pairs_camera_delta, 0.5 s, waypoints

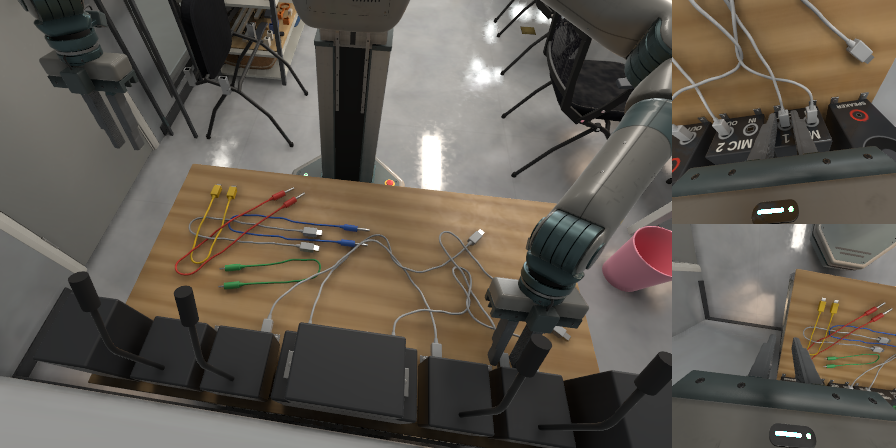R -420 -167 676, -2 66 75, 99 11 -7, 30. L 304 241 605, -5 84 55, 99 11 -8, 27. Base. Camera 693, 0 -52 -85

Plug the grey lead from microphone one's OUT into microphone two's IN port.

R: position x=+0 y=+0 z=+0 | L: position x=+8 y=-42 z=-12 rotation rx=+0.1 ry=-2.4 rz=-4.1 grip=+3
